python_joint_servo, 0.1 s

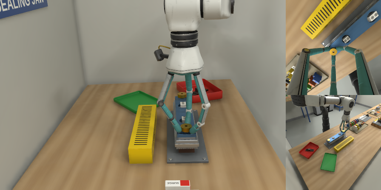R joints 89 38 -99 118 84 -82 -119, 505 -90 79, 0 0 -100, -94 -33 0, 22, tips 0 -17 199, 15 8 200, -15 9 199. Torso joints 411. Base. Camera 508 583 429, 13 -92 -36, -99 -12 -7
arm.servo_j([1.553, 0.669, -1.725, 2.060, 1.465, -1.432, -2.076])
arm.gripper.move(0.022)
arm.move_thumb(0.000, -0.017, 0.199)
arm.move_index(0.015, 0.008, 0.200)
arm.move_middle(-0.015, 0.009, 0.199)
torso.move(0.411)
base.move(0.000, 0.000, 0.000)

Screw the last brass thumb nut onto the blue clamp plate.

arm.servo_j([1.530, 0.671, -1.695, 2.058, 1.458, -1.452, -1.409])
arm.gripper.move(0.008)
arm.move_thumb(0.000, -0.007, 0.196)
arm.move_index(0.002, 0.000, 0.195)
arm.move_middle(-0.002, 0.001, 0.195)
